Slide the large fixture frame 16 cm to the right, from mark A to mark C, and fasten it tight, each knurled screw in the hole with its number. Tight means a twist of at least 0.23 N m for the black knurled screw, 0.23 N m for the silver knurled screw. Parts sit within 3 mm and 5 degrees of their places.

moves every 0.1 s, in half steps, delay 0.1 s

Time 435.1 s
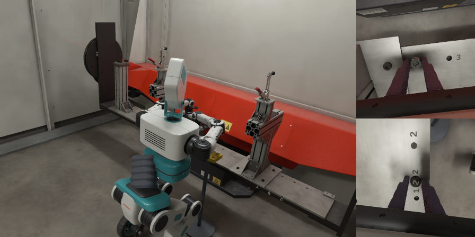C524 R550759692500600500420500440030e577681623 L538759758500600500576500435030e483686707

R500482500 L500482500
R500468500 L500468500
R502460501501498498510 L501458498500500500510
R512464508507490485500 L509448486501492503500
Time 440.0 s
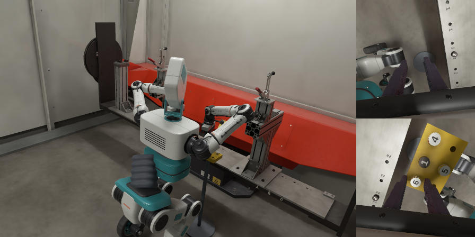C524 R565728643500600500453500412040e604637583 L509713675500600500574500567040e440652704

hold
hold
hold
hold
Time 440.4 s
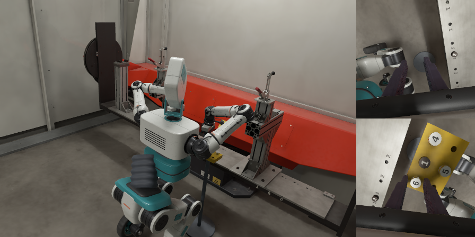C524 R565729643500600500453500412026e604638583 L509713675500600500574500567040e440652704

hold
R500498500
R500490500
R500478500 L504500499500498500500
R500464500 L523502486502492501500
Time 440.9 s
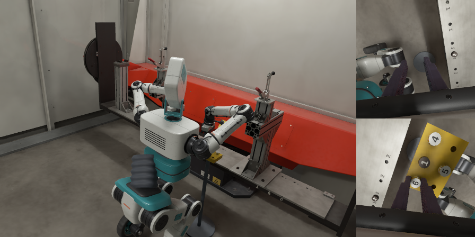C524 R565728643500600500453500412023e604638583 L509713675500600500574500567040e440652704

R501456496 L547506471502488501500
R508458481502502501500 L571508455500486500500
R514466462504504499500 L586510445500484500500e609460486
R522472436504504499500e517484419 L595508437503484499500e619460474
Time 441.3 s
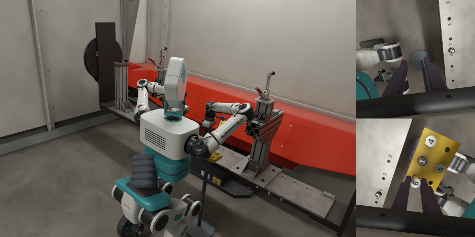C524 R566720642500600501452500412023e604635578 L519714669499600501568500573040e453647704

R529476415504504499500 L598508434501486498500e619470466
R533484401503508499500 L600508435500488500500e617480459
R539494395501512498500 L600508435500486500500e613488451
R543502394499518497500 L600506433498486499500e605494445
